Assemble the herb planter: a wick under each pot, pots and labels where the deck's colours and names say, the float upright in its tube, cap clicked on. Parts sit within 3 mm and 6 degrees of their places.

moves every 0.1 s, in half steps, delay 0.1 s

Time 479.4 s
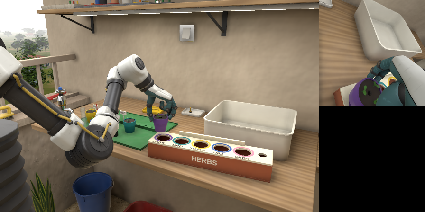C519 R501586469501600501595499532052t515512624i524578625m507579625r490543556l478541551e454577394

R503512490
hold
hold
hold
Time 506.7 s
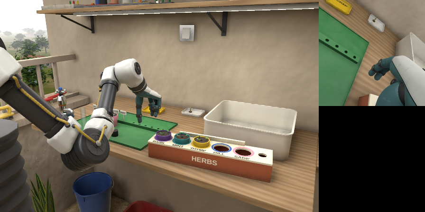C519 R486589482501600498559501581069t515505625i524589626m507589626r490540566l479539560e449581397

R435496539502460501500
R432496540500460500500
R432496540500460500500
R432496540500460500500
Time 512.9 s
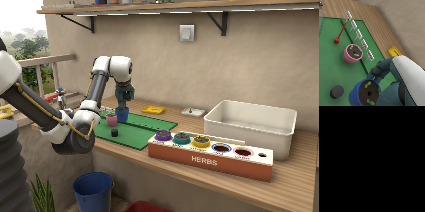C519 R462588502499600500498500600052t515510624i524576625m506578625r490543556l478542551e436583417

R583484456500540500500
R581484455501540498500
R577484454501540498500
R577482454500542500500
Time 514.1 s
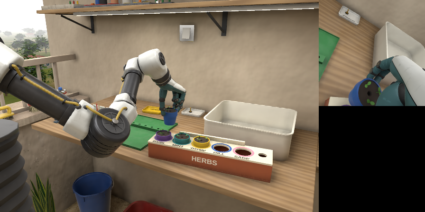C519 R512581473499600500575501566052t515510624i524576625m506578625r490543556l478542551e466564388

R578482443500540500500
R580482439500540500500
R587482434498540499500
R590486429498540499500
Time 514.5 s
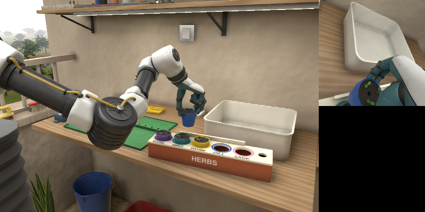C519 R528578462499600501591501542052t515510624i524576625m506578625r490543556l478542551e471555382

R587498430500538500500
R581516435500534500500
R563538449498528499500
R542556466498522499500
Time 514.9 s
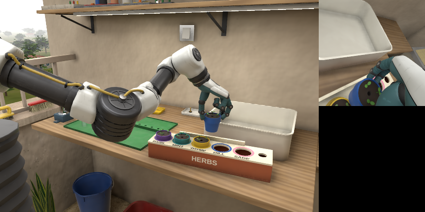C519 R547578448499600501599501517052t515510624i524577625m506578625r490543556l478542551e473550382

R519554484500514497500
R505540493500510497500
R497518498
hold
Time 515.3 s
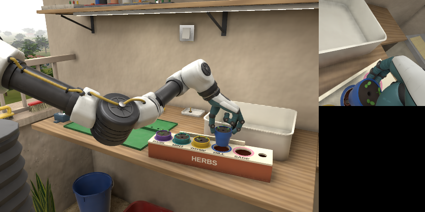C519 R553589443499600500600501505052t515510624i524576625m506578625r490543556l478542551e471555385

hold
hold
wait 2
R496496502
hold
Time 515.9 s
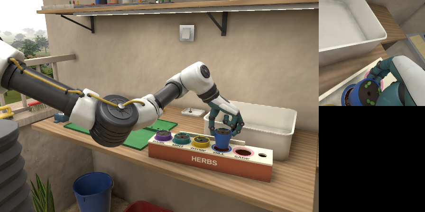C519 R553590443500600500600500504052t515510624i524576625m506578625r490543556l478542551e471556386

hold
hold
R497504498499500502500
R497514498496500502500
R497522500
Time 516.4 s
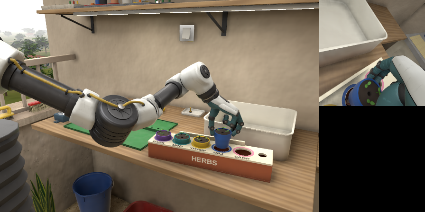C519 R553590443499600500600501504052t515510624i524576625m506578625r490543556l478542551e471556386

R497524500
R496526499
R497526498
R497526498
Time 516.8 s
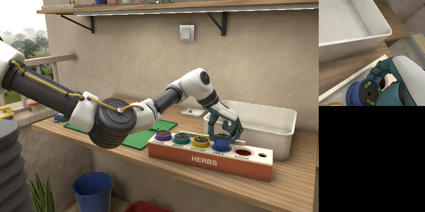C519 R553596444499600498600501504052t515510624i524576625m506578625r490543556l478542551e469559388

R498522499
R497512498
hold
hold
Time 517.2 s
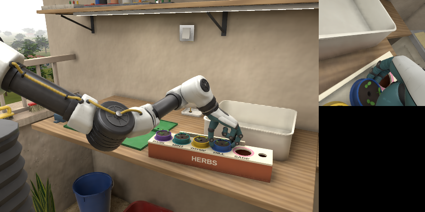C519 R553601443499600498600501504052t515510624i524576625m506578625r490543556l478542551e468561389

hold
Rt501507500i499496500m500497500
Rt500502500i500499500m500499500
Rt500499500i500501500m500501500
R497498500t500497500i500503500m500503500
Rt500495500i500505500m500505500
Rt500494500i500510500m500508500r500498504l501498502
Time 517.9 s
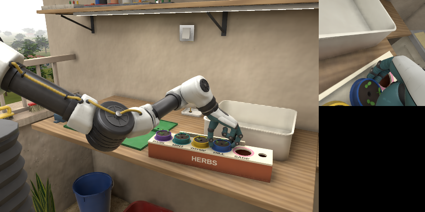C519 R553601443499600498600501504055t515508624i524578626m506579625r490543556l478542551e468561389

Rt500499500i500508500l501497503
Ri500504500r500498507l500499504
Rt500503500r500500504l500499503
Rr500500503
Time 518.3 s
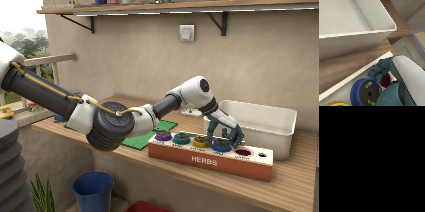C519 R553601444499600498600501504067t515505624i524587626m506587625r490541560l479539554e468561389

Rr500500502l500500502
Rr500500502l500500502
Rr500500502
Rr500500502l501500502
R497484498
R497464498r500499501l501500502
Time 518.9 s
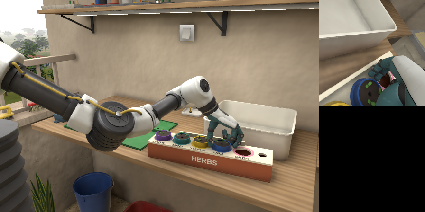C519 R553601444499600498600501504065t515507624i524587626m506587625r490541565l478539558e468561389

R487450505500496500500l500500501
R465450514500490500500
R437460529500482500500
R412472540500474500500
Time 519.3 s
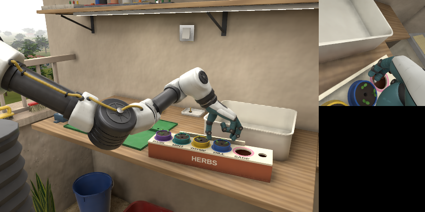C519 R551594445499600498600501507065t515507624i524587626m506587625r490540566l479539559e469558386

R397484547500466500500
R392492551502462501500
R397494552502460501500
R402496551500458503500
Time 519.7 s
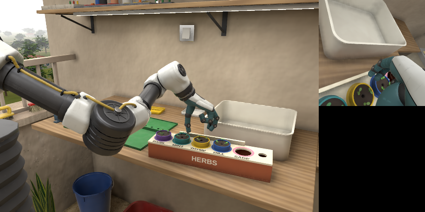C519 R532590454500600498596500528065t515507624i524587626m506587625r490540566l479539559e470556377

R410498551500458503500
R415498550500460503500
R417496551500460500500t500498500i500502500m500502500
R422496550500460500500
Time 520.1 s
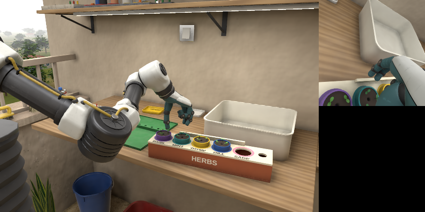C519 R513590464500600498584501555065t515507624i524587626m506587625r490540566l479539559e467561376

R424496551502458501500
R427496551502458501500
R428496552502458501500
R430496553500460500500
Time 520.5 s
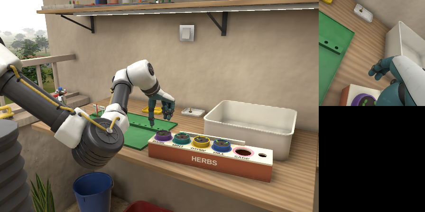C519 R498590474500600499564501576068t515505625i524588626m506589625r490540566l479539559e461570383

R430496553500460500500
R432498554500460500500
R435498557502460501500
R435496559502458501500
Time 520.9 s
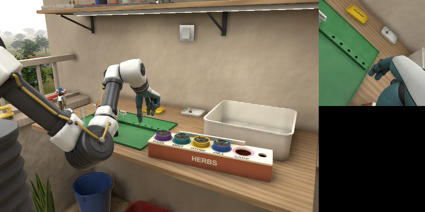C519 R484590485500600499540501592068t515505624i524588626m506589625r490540566l479539559e452578396

R434496561500458500500
R434496561500460500500
R433496566502460501500
R436496569502460501500
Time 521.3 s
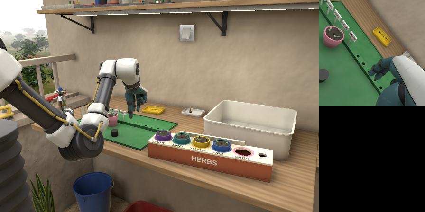C519 R471590497500600499512501599068t515505624i524588626m506589625r490540566l479539559e441582412

R435496574500460500500
R433496580501460498500
R431498586501460498500
R428504591502460501500
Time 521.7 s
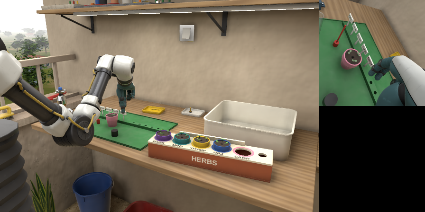C519 R458590512500600499484501599069t515505624i524588626m506589625r490540566l479539559e431579429

R431516586502464501500
R442530571502472501500
R461538548501480498500
R478536524501488498500
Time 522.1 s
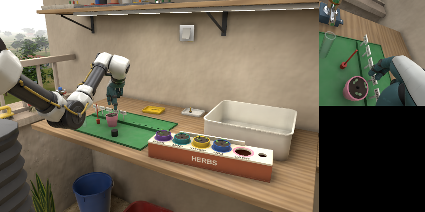C519 R445594530500600499460500591069t515505624i524589626m506589625r490540566l479539559e421572444

R493524507503494500500
R497510500
hold
R497496498500500500500
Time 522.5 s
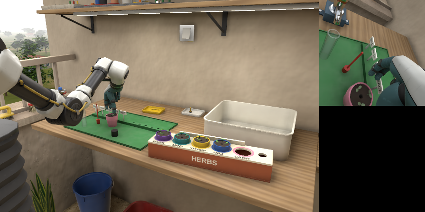C519 R442599533500600500454500589069t515505624i524589626m506589625r490540566l479539559e420571445

hold
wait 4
R500496497
hold
hold
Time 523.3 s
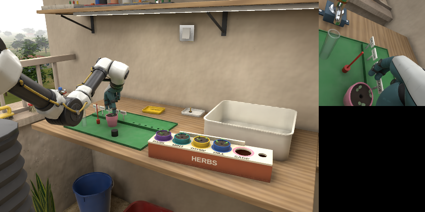C519 R442599533500600500454500589069t515505624i524589626m506589625r490540566l479539559e420571445

hold
R497514498
R497530498
R497534498
R497526498t500505500i499496500m500495501
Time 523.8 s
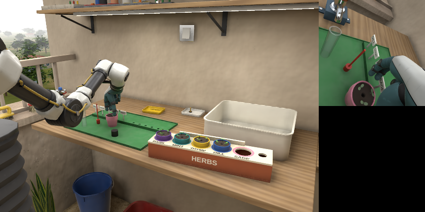C519 R442603533500600500454500589069t515505624i524589626m506589625r490540566l479539559e420572445

R497516498
Ri500496500m500495500
Rt500504500i500496500m500495500
Rt500504500i500496500m500495500
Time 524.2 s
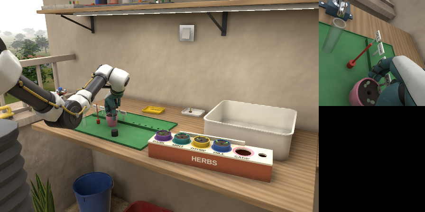C519 R442607533500600500454500589060t515509625i523585626m506584626r490540566l479539559e419572444

Rt500504500i500496500m500495500
Rt500499500i500496500m500494500
Ri500495500m500500499
Ri500495500
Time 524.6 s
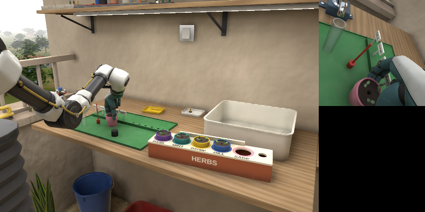C519 R442607533500600500454500589054t515511625i524580626m506580626r490540566l479539559e419572444

Ri500494500
Rt500505500i500498500m500497500
Rt500510499i500497499m500494499r500500497l500500498
R498488499t501511499l501500497
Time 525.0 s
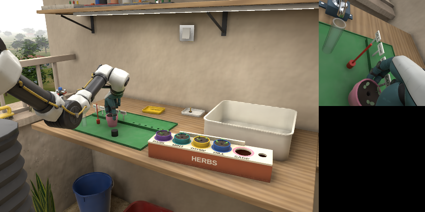C519 R442607533500600500454500589054t515509625i524577626m506578625r490540566l479539559e419572444

R498474499t501511499i499495499m500495499r500500497
R498448499500506500500r500500497l501501497
R501422496500512500500t500509500r500500497
R507402490500516500500r500500497l500500498
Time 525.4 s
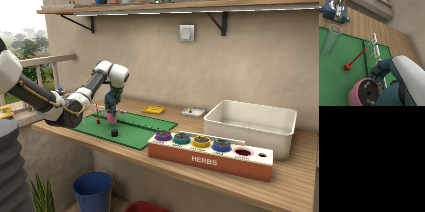C519 R443600533500600500456500590052t515511624i524577625m506578625r490540562l479540556e420572444

R517392483498522499500r500500497l500500498
R533394472498526499500
R551406460500528500500r500501497l500501498
R568430446500530500500
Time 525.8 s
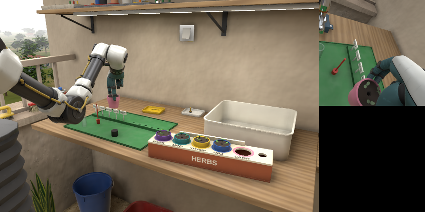C519 R448580529500600500471500596052t515510625i524577625m506578625r490540559l479540553e422569446

R580454437500532500500
R587478430500534500500r499501499l500501499
R588494428500536500500
R588500428500538500500
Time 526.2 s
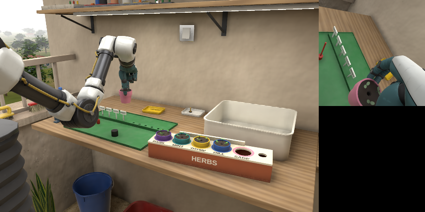C519 R465572516500600500494500600052t515510625i524577625m506578625r490541557l478541552e434570439

R588502428500540500500t501510499r500502499
R587502430498538499500
R586502431498538499500
R585502433500540500500
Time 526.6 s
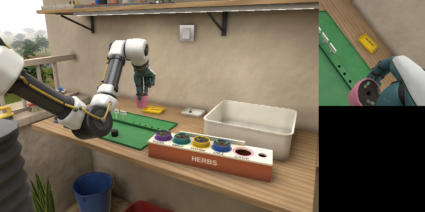C519 R483573502500600500521500598052t515510624i524577625m506578625r490543556l478542551e448572423

R582502433500540500500
R582500433500540500500
R582500433501538498500
R583502432500540497500
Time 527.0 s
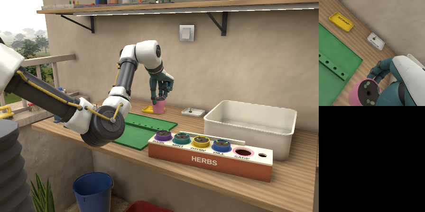C519 R501574488500600500548500588052t515510624i524577625m506578625r490543556l478542551e459568407

R583502432498540499500
R585502433500538500500
R587500430500538500500
R588502428500540500500
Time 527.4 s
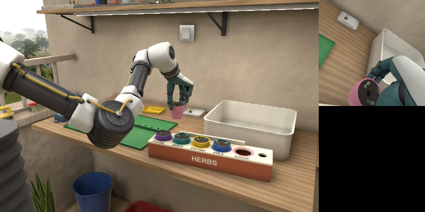C519 R519576475500600500570500572052t515510624i524577625m506578625r490543556l478542551e467561393

R590502429501540498500
R589502431500538497500
R588500428498536499500
R590502426498534499500
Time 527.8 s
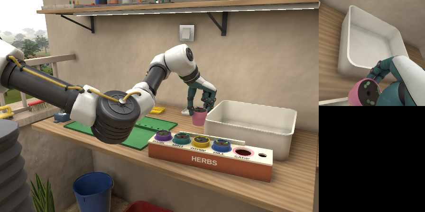C519 R538577460500600500587500550052t515510624i524577625m506578625r490543556l478542551e472553383

R590502429501532498500
R587506430501530498500
R587512430500528500500
R580526437498524499500
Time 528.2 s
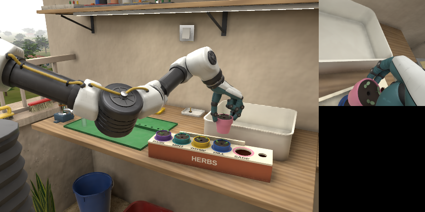C519 R557579446500600501596500530052t515510624i524577625m506578625r490543556l478542551e474548383

R563538449498518499500
R540542467500514497500
R517536483500508497500
R502524494498504499500t499510500
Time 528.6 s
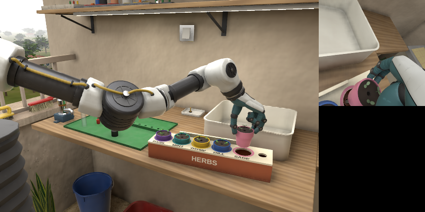C519 R569586436500600501599500517052t515510624i524577625m506578625r490543556l478542551e474549392

R497508498
hold
hold
hold
hold
